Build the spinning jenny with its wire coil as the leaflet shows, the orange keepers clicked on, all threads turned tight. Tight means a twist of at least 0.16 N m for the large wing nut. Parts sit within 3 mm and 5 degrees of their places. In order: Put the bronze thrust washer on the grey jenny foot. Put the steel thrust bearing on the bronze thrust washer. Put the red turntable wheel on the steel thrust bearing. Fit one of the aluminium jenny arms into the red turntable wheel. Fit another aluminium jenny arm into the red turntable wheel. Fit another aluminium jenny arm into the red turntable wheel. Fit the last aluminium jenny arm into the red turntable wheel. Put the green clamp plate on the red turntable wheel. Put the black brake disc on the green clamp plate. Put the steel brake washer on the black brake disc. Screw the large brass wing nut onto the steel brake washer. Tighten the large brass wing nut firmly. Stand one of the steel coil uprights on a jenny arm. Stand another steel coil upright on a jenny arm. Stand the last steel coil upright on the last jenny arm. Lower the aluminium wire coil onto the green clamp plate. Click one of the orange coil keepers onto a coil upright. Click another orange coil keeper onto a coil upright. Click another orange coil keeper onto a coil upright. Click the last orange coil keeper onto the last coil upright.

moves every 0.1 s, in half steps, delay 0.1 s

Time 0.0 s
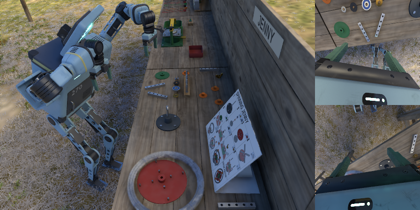C539 R413670515500600500546500589110e373629451 L479667598500600500454500411110e436618661

hold
B504501501
B513502504
B526505507
B539507510
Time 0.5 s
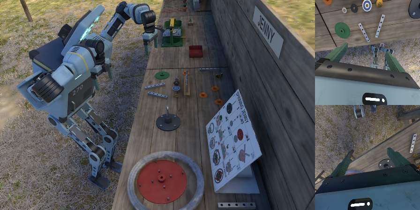C539 R416669515500600500545500589110e376629450 L481667598500600500455500411110e438618661

B549509513
B556511515
B559512516
B560512516
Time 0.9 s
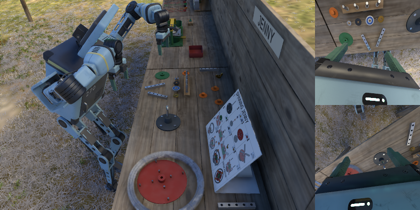C539 R441670512500600500542500591110e400629446 L502667597500600500458500409110e454618659

B558511516
B553510515
B545509513
B535507510
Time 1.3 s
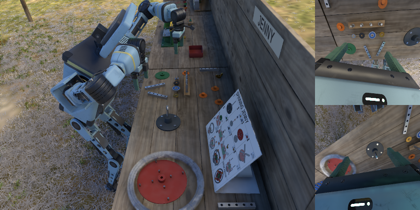C539 R469670509500600500537500593110e431629442 L526668598500600500463500407110e475618657

B523504506
B510502503
hold
hold
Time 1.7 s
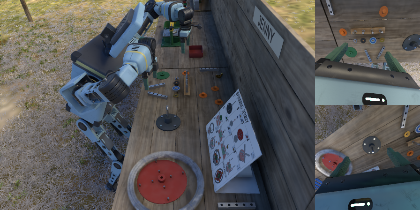C539 R478670509500600500536500593110e445629441 L534668598499600500464500407110e484618657

hold
hold
hold
hold
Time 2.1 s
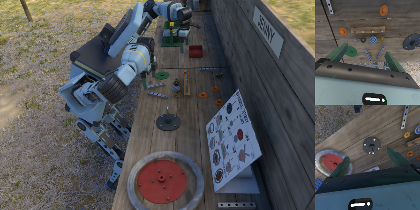C539 R477670509500600500536500593110e444629441 L533667599500600500464500407110e483618657

hold
hold
hold
R498504485500502500500
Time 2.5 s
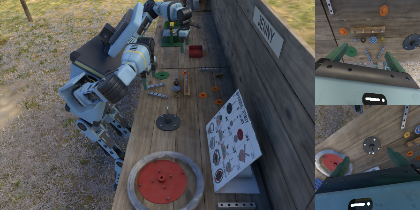C539 R477670509500600500536500593110e444629441 L533667599500600500464500407110e483618657

R492510465500506500500
R485518437500510500500
R481524412500514500500
R477528398500516500500e429534429
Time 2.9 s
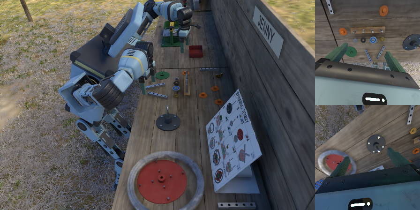C539 R475672499500600500541500591110e440632435 L533667599500600500464500407110e483618657

R477528392500516500500e419534434
R476528391500516500500e418540441
R476530391499516501500e417542448
R476530391499516501500
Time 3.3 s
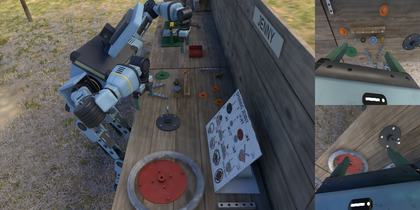C539 R470679476500600501552499585110e423641420 L533667599500600500464500407110e483618657

R476530391499516501500
R476528396499516499500
R479524405499516499500
R486518430499512501500
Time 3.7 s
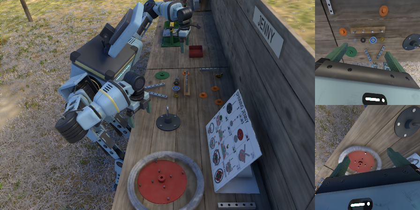C539 R464685452500600501562499578110e404651411 L533667598500600500464500407110e483618657

R491512456499506501500
R496506480
hold
hold
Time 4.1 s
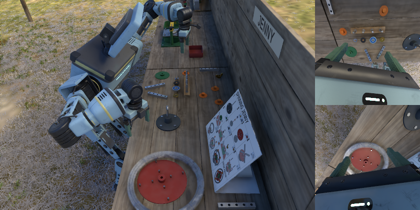C539 R463688444500600500565500576110e397655410 L533667599500600500464500407110e483618657

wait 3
R500500500 L500500503
L497498506
L496496510499498501500
L495496514497498500500e489500512
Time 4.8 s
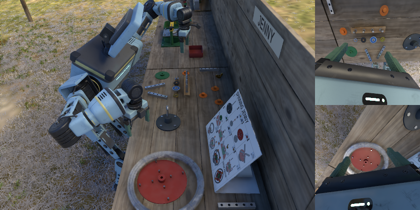C539 R463688444500600500565500576110e397655410 L533667599500600500464500407110e483618657

L497496519497498500500e485498513
L494496521497498500500e482502516
Re497494500 L491496524496498502500e481506521
L488496527494498503500e478506524
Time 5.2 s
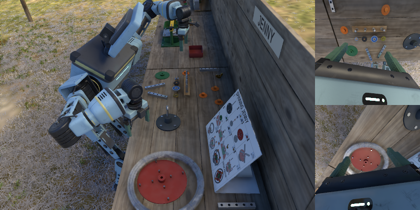C539 R463688444500600500565500576110e397655410 L531666604499600497466497406110e480619660

L487494532494498503500e477506525
L486496533493498502500e476510526
L484498532492498503500e473512529
L481500532490500505500e473516529
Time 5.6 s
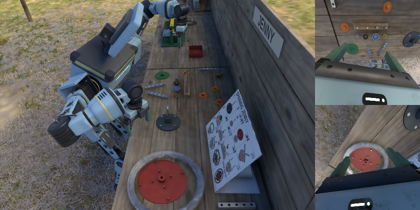C539 R463688444500600500565500576110e397654410 L528665610498600492468492406110e475620666

L479500532489500503500e472520531
L477504531489500503500e473524532
L476504526487502505500e474526531
L474508525486504506500e474530531
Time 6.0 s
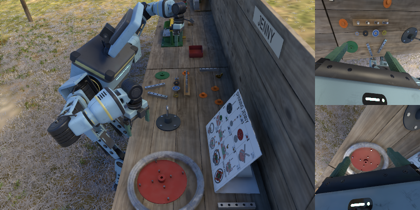C539 R463687444500600500565500576110e397654410 L524666617495598483468482407110e469625673

L474510522483506506500e474534531
L474510517482506505500e477538531
L474512511482508505500e483542528
L472516507480512506500e485544525
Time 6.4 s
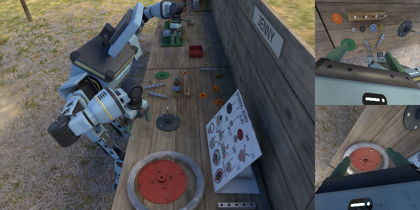C539 R463687444500600500565500576110e397654410 L518668621490595471465469412110e463633680

L472516501480514506500e488546522
L472516495479516505500e494548519
L474516490479518505500e501550517
L478518485480518504500e508552512
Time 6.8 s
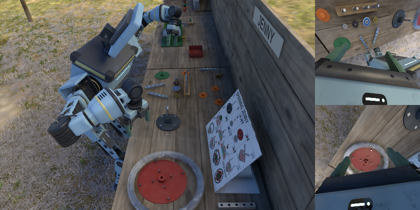C539 R463688444500600500565500576110e397654410 L512672621482589458457454423110e461643685

L481522480482520502500e510552509
L486524474483522501500e520556505
L493526469484522499500e528552499
L497532465486522498500e531550496
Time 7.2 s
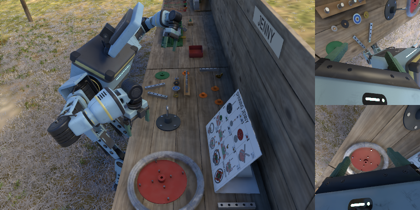C539 R463688444500600500565500576110e397654410 L508676616474582449446444437110e463655688

L500532459490522496500e538546489
L505532453491522495500e546542483
L508534447494522492500
L508534444497522489500e555536472
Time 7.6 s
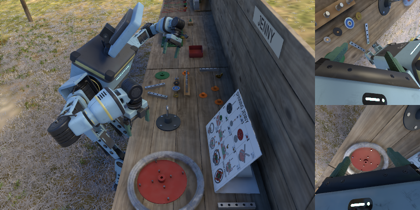C539 R463687444500600500565500576110e397654410 L508683606467579448435441452110e472665685

L508532442500524489500e550512473
L506526440501524487500e551498468
L503524443502524486500e551496463
L502524445505524486500e548498466
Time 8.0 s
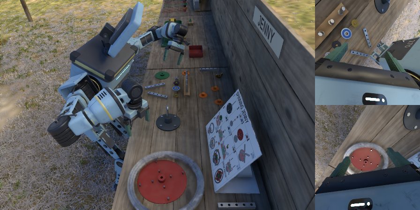C539 R463688444500600500565500576110e397653410 L510690593465582454422448466110e484670678

L499520448506524484500e548486460
L499520450508524483500e544482461
L500514456509524481500e541474459
L500516462511522483500e537474460
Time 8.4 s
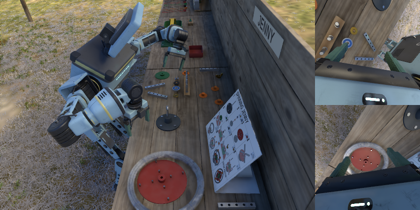C539 R463687444500600500565500576110e397654410 L510694582469588465411460479110e494667670

L500514465511520483500e531468463
L500512470512520481500e527464465
L503510476512518481500e523460467
L503510481511516483500e519464471
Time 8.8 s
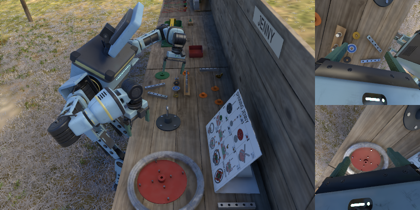C539 R463688444500600500565500576110e397654410 L510697575477595478404475491110e501660661

Re497498500 L505508486511516483500e513464471
L505506488512514484500e512464473
Re501506499 L507506493511512485500e507466474
L508502494509510487500e505466477
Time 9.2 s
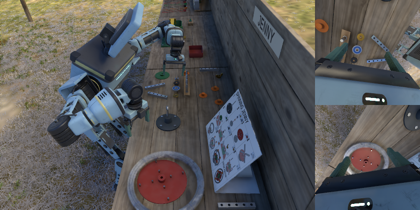C539 R463687444500600500565500576110e396653410 L511699572487599489401487501110e505653655

L508504497511510488500e505472480
L507500498508508488500e501472484
L507502498507506490500
L506502500507506493500e501482487
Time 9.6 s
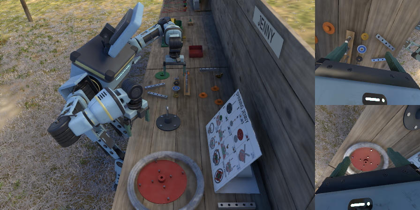C539 R463688444500600500565500576110e397654410 L513700571496600496400496507110e505646651

L504500501505504494500
L503500500504502496500
L503500500503502497500
hold
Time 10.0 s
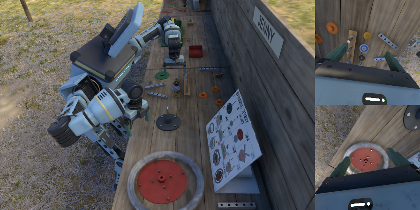C539 R463688444500600500565500576110e397654410 L514700571500600500400500510110e506643648

L500500500
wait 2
L500520500500500500460e500498500
L500544500500500500460
L500576500500500500460
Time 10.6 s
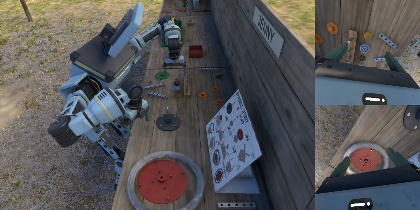C539 R463687444500600500565500576110e397654410 L514702571500600500401500510103e506643648

L500602500500500500463
L500610500
L499606501e515544492
L500580500e511526491
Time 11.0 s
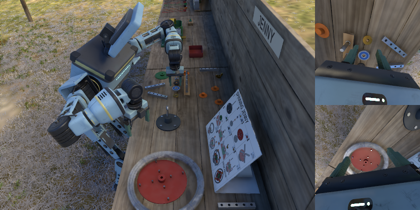C539 R463688444500600500565500576110e397654410 L514722571500600500401500510052e509651647

L500554500
L500526500
hold
hold
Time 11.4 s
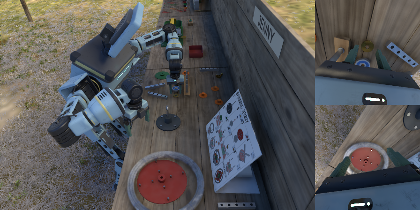C539 R463688444500600500565500576110e397654410 L514735571500600500401500510052e511656645

L500508497
L501518493
L501524496
L500522500
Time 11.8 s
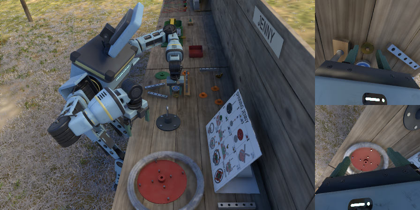C539 R463688444500600500565500576110e397654410 L514737570500600500401500510052e511657644

hold
L500504500
hold
hold
L500500500500500500460
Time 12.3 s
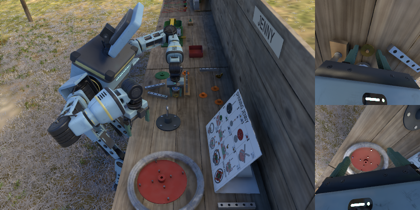C539 R463688444500600500565500576110e397654410 L514740570500600500401500510052e512659643

L500500500500500500460
L500500500500500500460
L500500500500500500490
L500496500500500500490
L500480500500500500490
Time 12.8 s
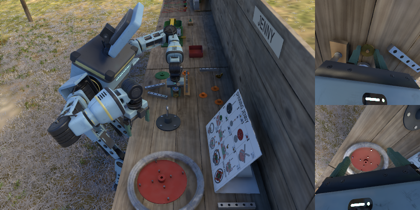C539 R463688444500600500565500576110e397654410 L514740570500600500401500510039e512659643

L500462497
L496438483
L491422462e503458473
L487426428e516454436
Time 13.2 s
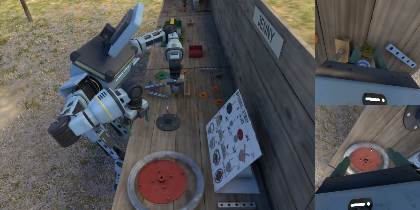C539 R463688444500600500565500576110e397654410 L513732569500600500401500510039e511655643

L480442400e523460404
L478450388e520464393
L478450388e511468391
L477448389e503470394
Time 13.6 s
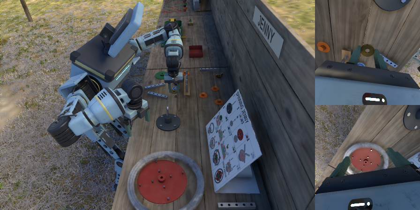C539 R463688444500600500565500576110e397654410 L510718549500600500401500510039e515646625

L477448389497500500500e496476395
L478450388e487476396
L480454389
L479456390
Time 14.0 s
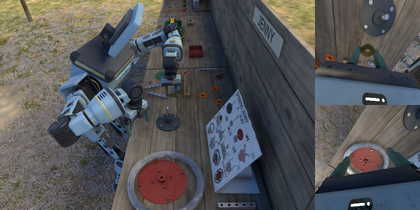C539 R463688444500600500565500576110e397654410 L505706525500600500401500510039e514640601

L479468399
L487496434e479500434
L495524470
L498522493
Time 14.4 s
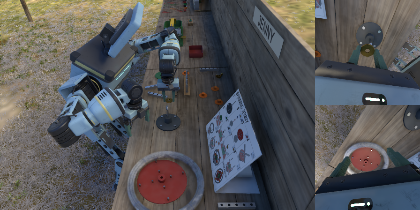C539 R463688444500600500565500576110e397654410 L500700504500600500401500510039e509639581

L501508501
L501500501
hold
L499502501
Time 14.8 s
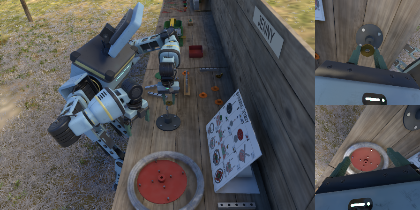C539 R463688444500600500565500576110e397654410 L500703503500600499401500510039e509640580

L491508513
L482514522
L485522516
L493528507
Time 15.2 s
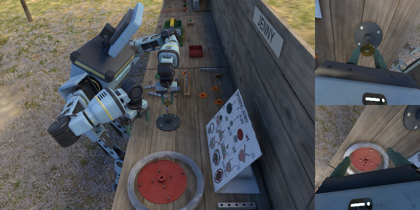C539 R463688444500600500565500576110e397654410 L498705506501600499401501510039e510640582

L497532503
L500532500
L499532499
L500534500e503512497
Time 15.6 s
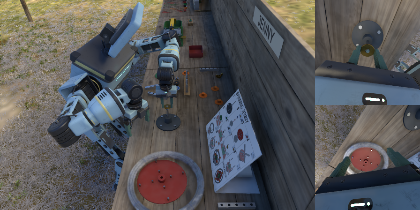C539 R463688444500600500565500576110e397654410 L497712507500600499401500510039e511644582

L500536500e501512493
L500536500e503516494
L500546500e505524494
L501536499e503520494
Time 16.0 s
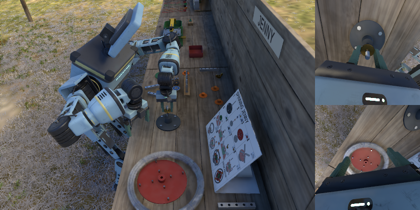C539 R463688444500600500565500576110e397654410 L497720507500600499401500510039e512647581

L500536500e503520494
L500536500e501516493
L500532500
L500524500
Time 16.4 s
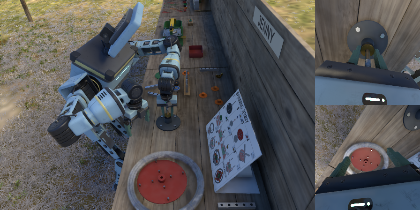C539 R463688444500600500565500576110e397654410 L497729507500600500401500510039e512651580

L500512500
hold
hold
L500502500500498500529
hold
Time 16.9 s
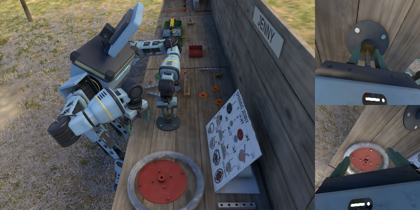C539 R463688444500600500565500576110e397654410 L497731507500600499401500510039e512653580

L500502500500500500500
hold
hold
hold
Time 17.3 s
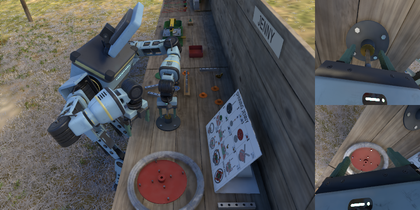C539 R463688444500600500565500576110e397654410 L497731507500600499400500510068e512653580

L500490500
L500474500
L505462518500496500500
L511458551500486500500
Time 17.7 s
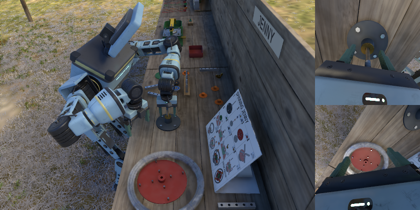C539 R463688444500600500565500576110e397654410 L497727507500600499400500510068e512652580

L519468583500478500500e515466582
L523490602500474500500e515472598
L526504611501470501500e514490608
L526506611501468501500e507494610
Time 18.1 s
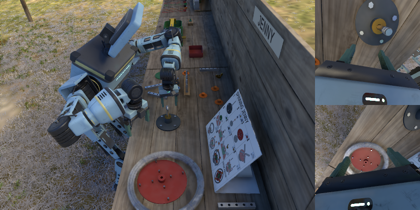C539 R463687444500600500565500576110e397654410 L502722526501600499400501492068e515646596

L524512615501468501500e500502612
L526506614500470500500e491498616
L524508615501470501500e482502614
L524508612501470501500
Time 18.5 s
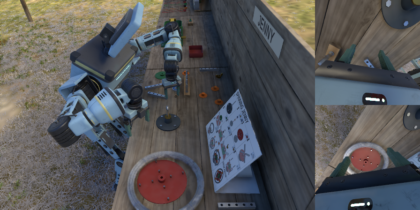C539 R463687444500600500565500576110e397654410 L507724551500600499405500469068e515645622

L524508612503468500500
L526506614501468499500
L524514609500470500500e450524604
L523522602501472501500e450528590
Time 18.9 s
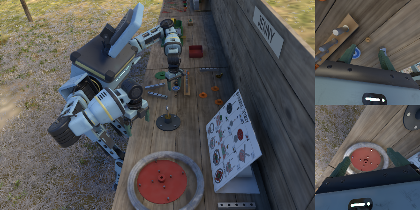C539 R463688444500600500565500576110e397654410 L513726576500600499415500447068e508649648

L517530576501480501500e461526562
L509536538
L503526511501498499500
L501512501501498499500
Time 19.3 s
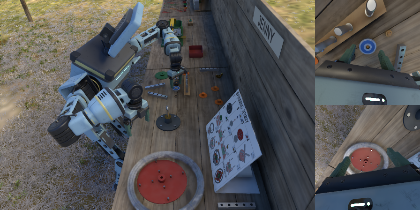C539 R463688444500600500565500576110e397654410 L516732589500600499422499437068e500655662

hold
hold
L500512497e504512498
L498524496e508522497
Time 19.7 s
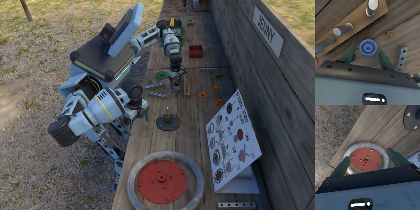C539 R463688444500600500565500576110e397654410 L516733589500600500423500436068e500655662

L499528499e504520496
L500524500
L500516500
hold
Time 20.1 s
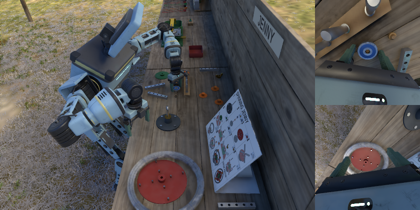C539 R463688444500600500565500576110e397654410 L516739589500600500423500437068e501659661

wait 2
L500500500500500500460
L500500500500500500460
L500500500500500500460
L500500500500500500460
